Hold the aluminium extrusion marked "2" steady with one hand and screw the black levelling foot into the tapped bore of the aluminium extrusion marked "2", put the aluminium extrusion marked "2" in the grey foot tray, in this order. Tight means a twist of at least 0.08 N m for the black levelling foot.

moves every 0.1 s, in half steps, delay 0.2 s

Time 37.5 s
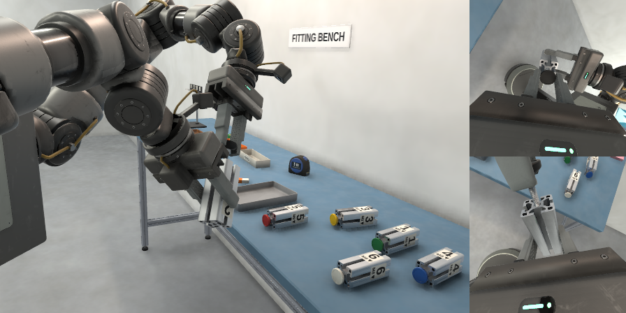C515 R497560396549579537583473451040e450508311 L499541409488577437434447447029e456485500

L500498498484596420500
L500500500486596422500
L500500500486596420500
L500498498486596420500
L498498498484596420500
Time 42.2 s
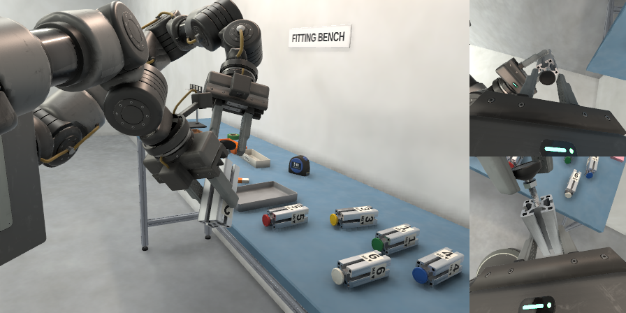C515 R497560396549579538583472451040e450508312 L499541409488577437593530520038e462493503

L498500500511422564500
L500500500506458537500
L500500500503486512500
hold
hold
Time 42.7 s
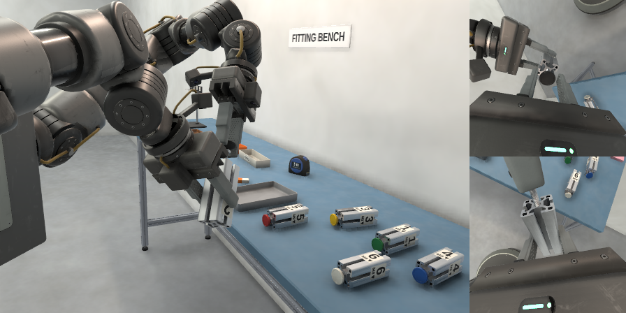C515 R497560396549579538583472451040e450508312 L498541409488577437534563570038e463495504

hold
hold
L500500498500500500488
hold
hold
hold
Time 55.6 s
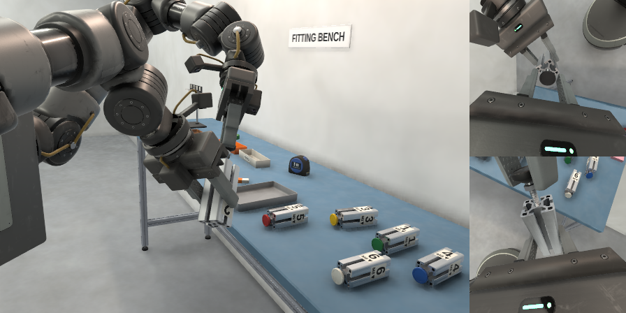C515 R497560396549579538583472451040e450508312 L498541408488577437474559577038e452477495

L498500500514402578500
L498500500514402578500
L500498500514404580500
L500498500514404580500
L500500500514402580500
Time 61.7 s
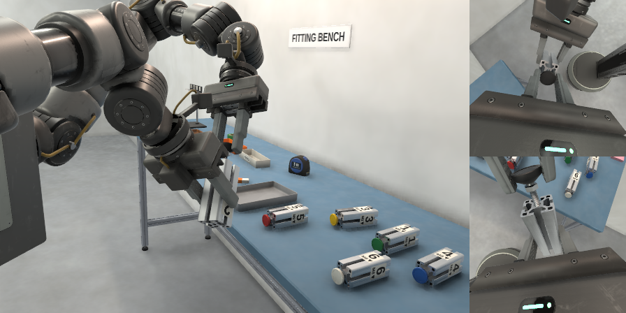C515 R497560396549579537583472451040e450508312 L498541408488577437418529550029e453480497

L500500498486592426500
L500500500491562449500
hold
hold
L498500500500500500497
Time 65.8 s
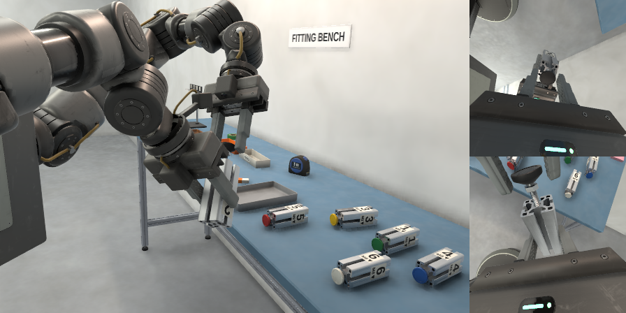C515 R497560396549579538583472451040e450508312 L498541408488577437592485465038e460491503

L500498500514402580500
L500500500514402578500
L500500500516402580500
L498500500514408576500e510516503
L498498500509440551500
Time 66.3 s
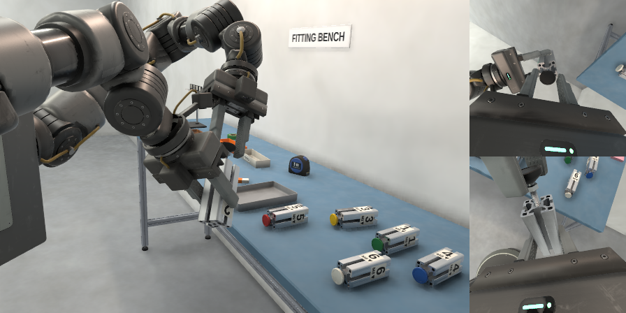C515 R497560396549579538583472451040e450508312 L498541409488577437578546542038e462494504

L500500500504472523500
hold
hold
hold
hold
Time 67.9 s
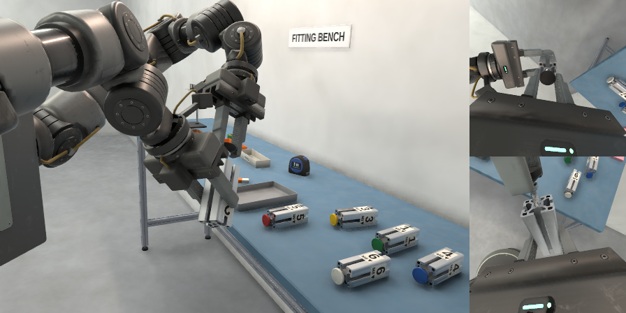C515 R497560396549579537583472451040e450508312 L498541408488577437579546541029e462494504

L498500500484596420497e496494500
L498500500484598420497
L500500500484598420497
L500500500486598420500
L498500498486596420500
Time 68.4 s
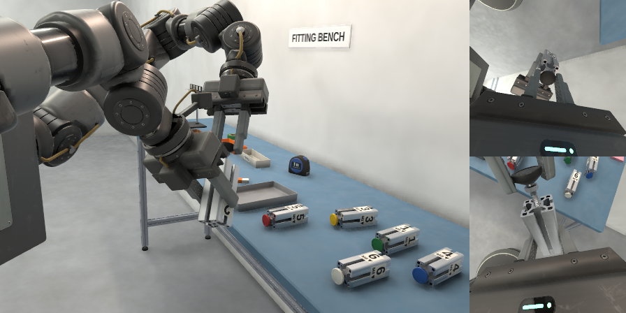C515 R497560396549579538583472451040e450508311 L498541409488577437591484463029e461492503

L498498498486596420500
L498500500484598420500
L498500500486598422500
L500500500486598420500
L498500500486598420500e492490495
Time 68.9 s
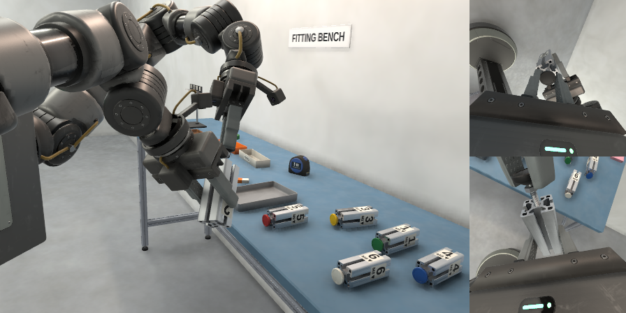C515 R497560396549579538583472451040e450508311 L498541408488577437513438422029e458488502

L498500498484598420500
L498500500484598420497
L500500500486596422497
L498500500486598420500
L498500500486598420500
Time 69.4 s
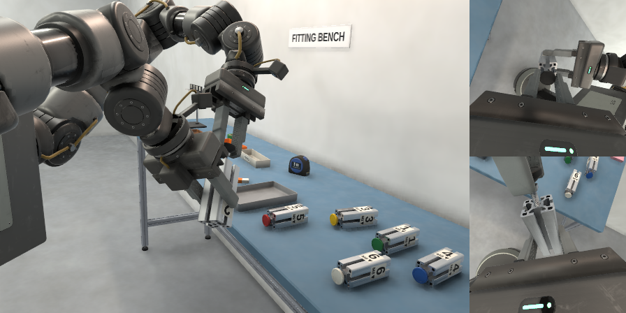C515 R497560396549579537583472451040e450508312 L498541408488577437421455459029e456485500

L498500500484598420500
L500500500486598422500
L500500500486596422500
L500500500486598420500
L498500500486598420500
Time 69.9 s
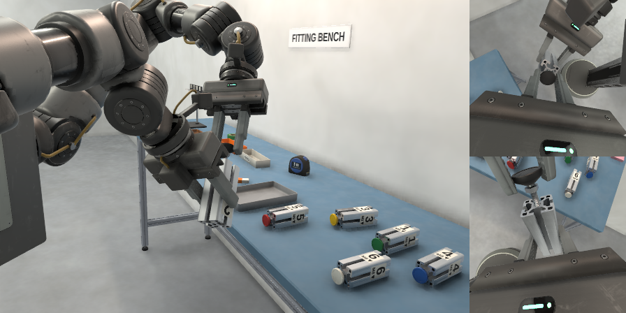C515 R497560397549579537583472451040e450508312 L498541408488577437408516537029e454481498

L498500500486598420500
L500500500486592424500
L500500500491562449500
hold
hold
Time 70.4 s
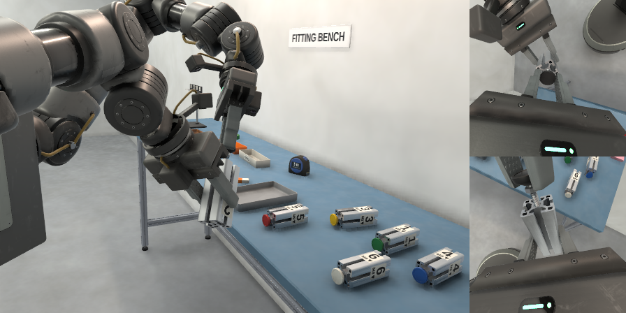C515 R497560396549579537583472451040e450508312 L498541408488577437484561578029e452477495

L500500500500500500500
hold
L500500500500500500514
L500500500500500500509
hold
hold
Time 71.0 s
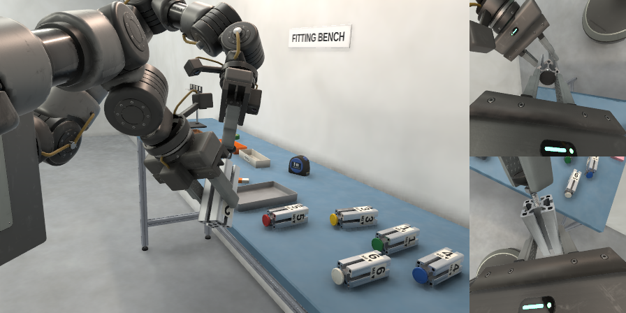C515 R497560396549579537583472451040e450508312 L498541408488577437492562578037e451476494

hold
hold
L498498500502480516500
L498498498507446543500
L498500500513418568500
L500500500514406576500
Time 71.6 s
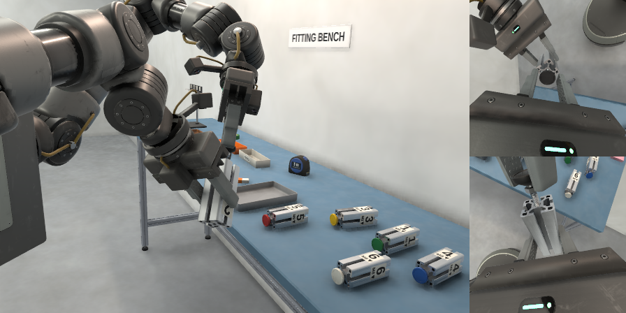C515 R497560396549579538583472451040e450508312 L498541408488577437482561577038e451476494

L500500500516402580500
L500500498516402580500
L498500500514402580500
L500498500514402578500e512522515
L498498500514402580500
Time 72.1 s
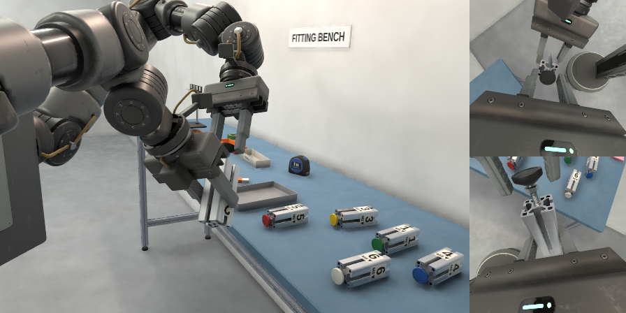C515 R497560396549579538583472451040e450508312 L498542408488577437408515536038e453480497

L500500500514404580500
L500500500516402580500
L500498498516402578500
L498500498516402580500
L498500500514402580500
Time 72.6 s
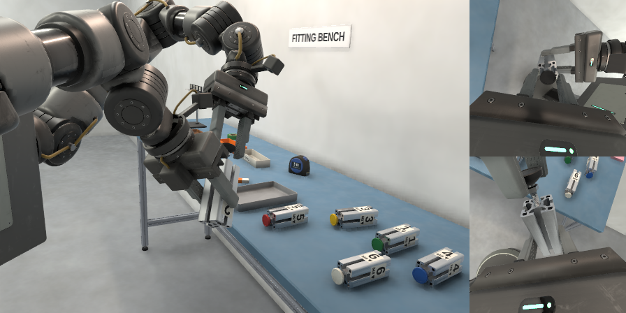C515 R497560396549579538583472451040e450508311 L499541408488577437422454458038e456484500

L500500500514402580500
L500500500514402580500
L498500500514404580500
L498500500516404578500
L498498500516404580500
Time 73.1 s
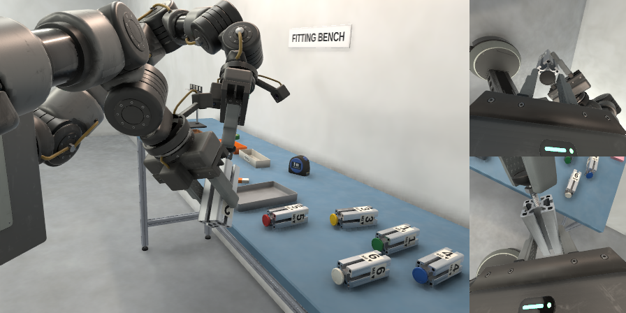C515 R497560396549579538583472451040e450508311 L498542408488577437515439422038e458488501

L500498498516402580500
L500500500514402580500
L500500500514402578500e512518505
L498500500514404578500
L498500500514404580500
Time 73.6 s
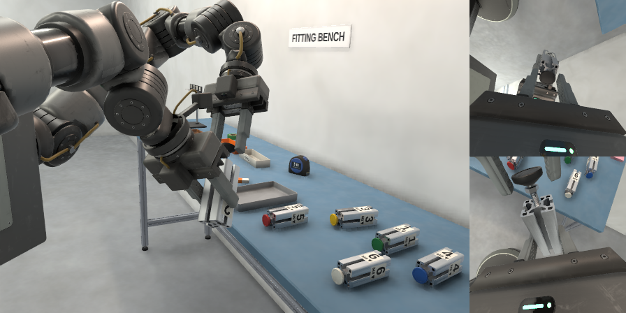C515 R497560396549579538583472451040e450508311 L498541408488577437593485465038e460490502

L498498500514402580500
L500500500516402580500
L500500498516404580500
L500500498514404580500
L498500500511422564500
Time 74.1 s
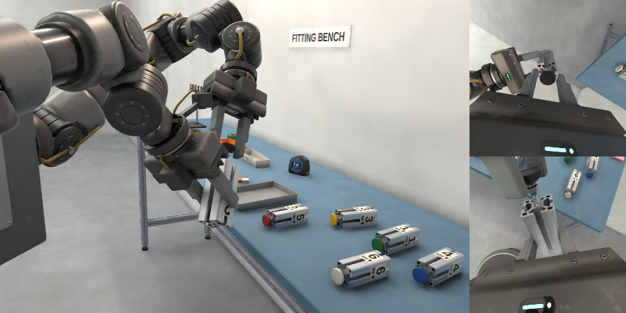C515 R497560396549579538583472451040e450508311 L498541408489577437578546543038e462494504

L498500500506456535500
hold
hold
L500498500500500500500
L500498500500500500488
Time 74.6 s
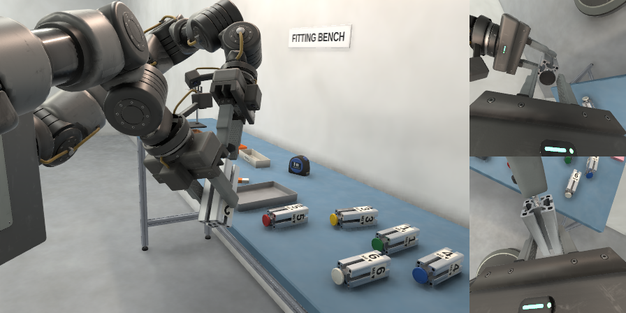C515 R497560396549579538583472451040e450508311 L498542408489577437533563571038e463495504

hold
hold
hold
L498500500498506496500
L498500500495536471500e500502500
L498500500490570443497
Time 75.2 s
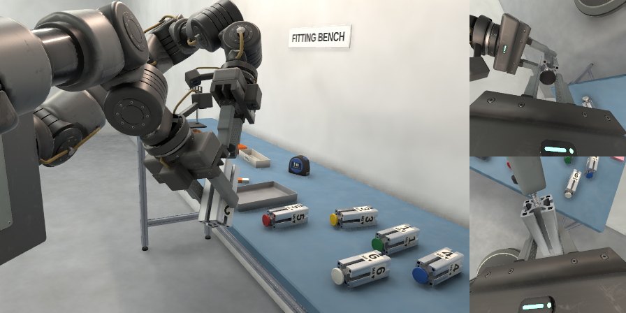C515 R497560396549579538583472451040e450508312 L498541408489577437533562571029e463495504

L500500500486592424497
L500500498486598420497
L498500500486598420500
L498500500486598420497
L498500500486598422500
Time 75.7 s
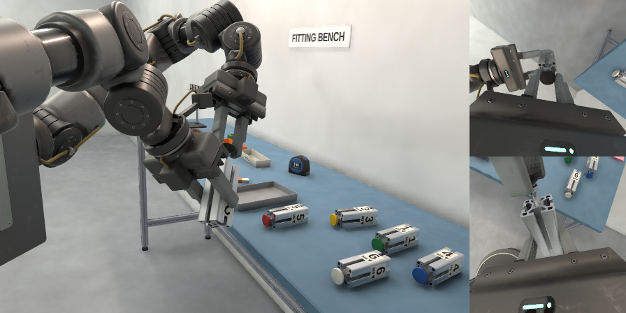C515 R497560396549579537583472451040e450508312 L498541408489577437585540534029e462494503

L500500500486596422500e496492498
L500500500486598420500
L500500500486598420500
L498500500486598420497
L498500500486596420500
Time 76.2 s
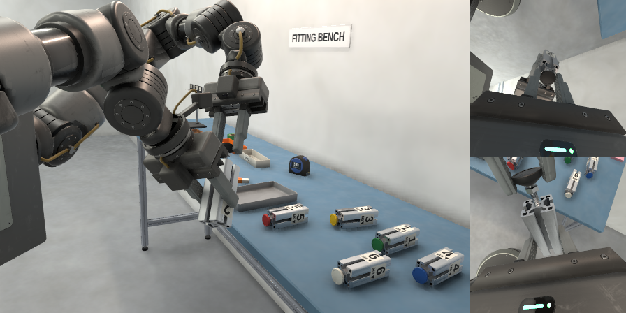C515 R497560396549579538583472451040e450508312 L498541408488577437587477456029e460491503

L498500500486596420500
L500500500486596422500
L500500500486598420500
L500500498486598420500
L498500500486598420500
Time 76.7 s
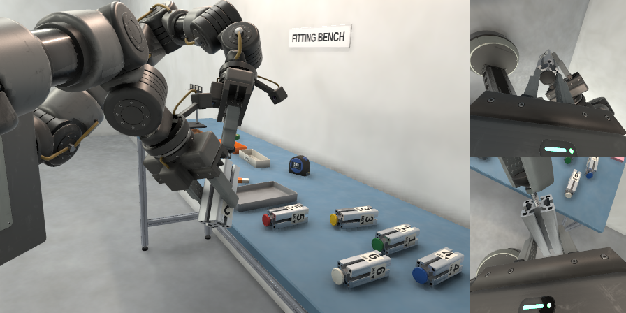C515 R497560396549579538583472451040e450508312 L498542408489577437503437422029e458488502

L498500500486598420497
L498500500486598420500e492490495
L500500500486598420500
L500500500486598420500
L500500498484598420500
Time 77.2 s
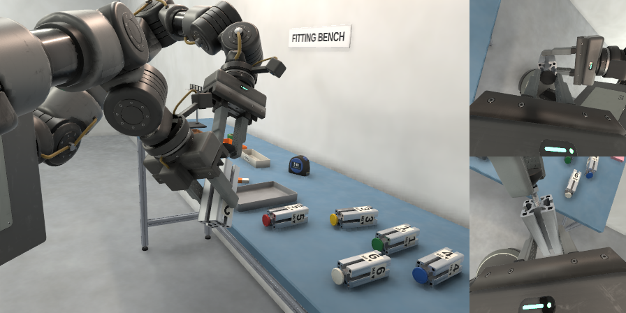C515 R497560396549579538583472451040e450508311 L498542408488577437415459466029e456484500

L498500498486596420500
L498500500486598420500
L498500500486598420500
L500500500486598422500
L500500500486598420500
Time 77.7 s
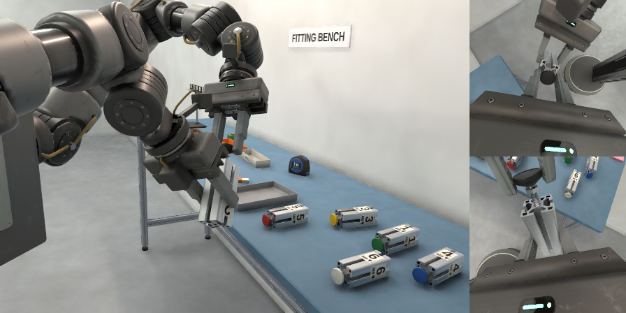C515 R497560396549579538583472451040e450508311 L498542408489577437413523544029e454480497

L500500498486592426500
L498500498491562449500
L498500500496528477500
hold
hold
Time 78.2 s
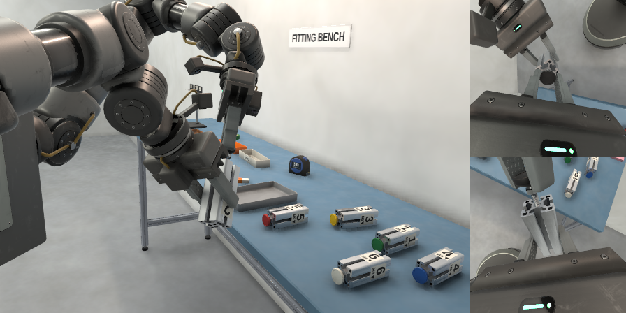C515 R497560396549579537583472451040e450508312 L498542408488577437488562578029e452477494

L500500500
L500500500500500500514
L500500498500500500509
hold
L498500500
L498498500502480516500
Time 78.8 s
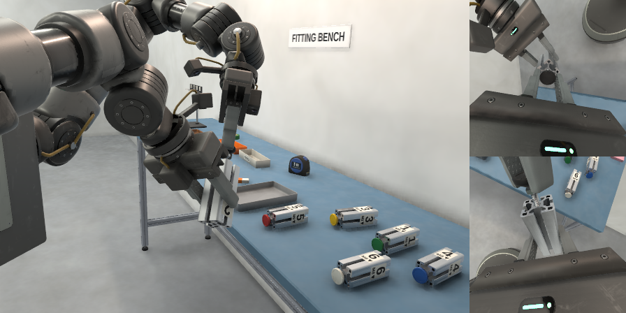C515 R497560396549579538583472451040e450508312 L498542408488577437492562578036e452477494

L498498500507446543500
L500500500513418568500
L500500500514406578500
L500500500516402580500
L500500500516402578500
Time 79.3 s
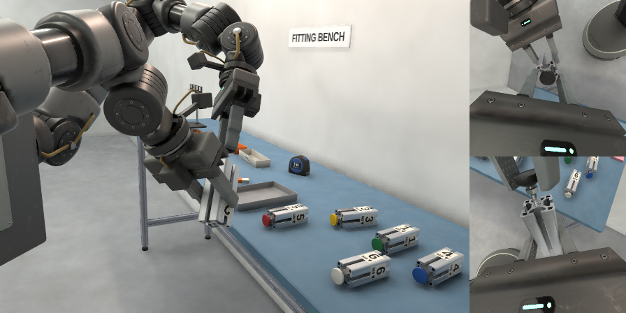C515 R497560396549579538583472451040e450508312 L498542408488577437456553573038e452478496

L498500500516402578500
L498498500514402580500
L498498500514402580500
L500500500514402580500
L500500500516402578500
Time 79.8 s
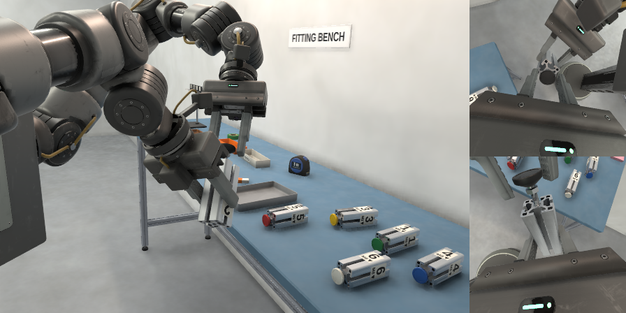C515 R497560396549579538583472451040e450508312 L498542408488577437401495512038e454482498

L500500498514402580500e513520511
L498498498514404578500
L500500500514402580500
L500500500516402580500
L500500500516402580500
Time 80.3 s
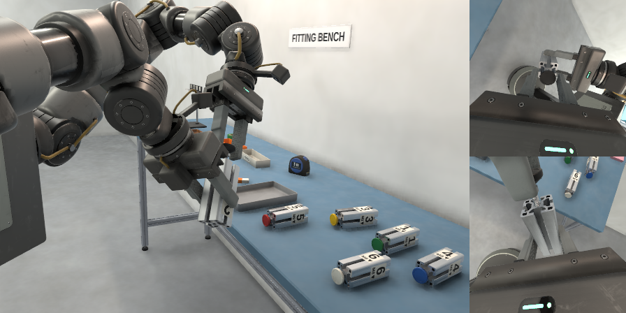C515 R497560396549579538583472451040e450508312 L498542408488577437445442440038e457486501

L498498498514404578500
L498500500514404578500
L498500500514404580500
L500500500516402580500e512518505
L500500500516402580500
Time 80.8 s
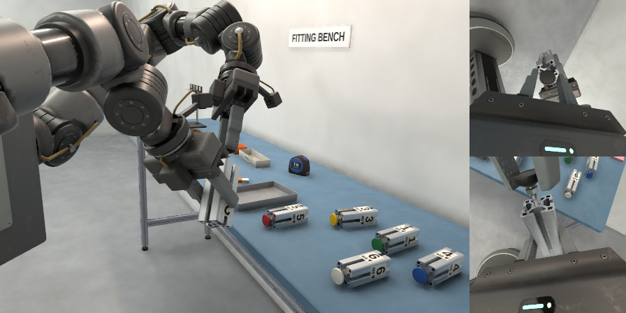C515 R497560396549579538583472451040e450508311 L498542408489577437544447427038e459489502

L500498498514402580500
L498498500514404580500
L498498500514402580500
L498500500516402580500
L500500498516402580500
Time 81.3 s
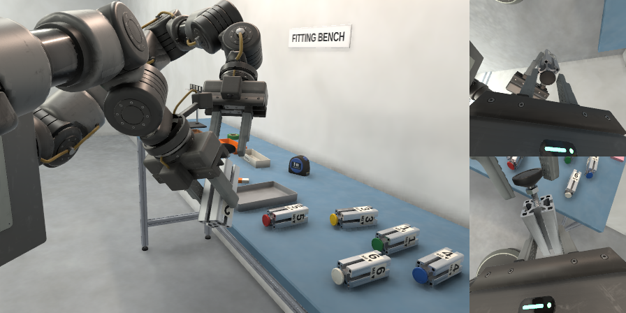C515 R497560396549579538583472451040e450508312 L498542408488577437599505488038e461493503

L500500498514404580500
L500500500514402580500
L498500502511422564500
L498500500506456535500
L498500500503486512500
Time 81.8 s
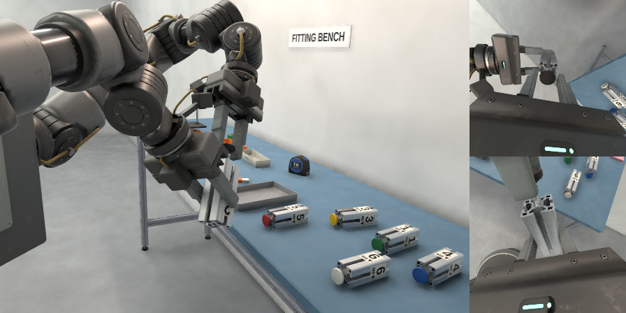C515 R497560396549579538583472451040e450508312 L498542408488577437555558560038e463495504

hold
hold
L500498498500500498488
hold
hold
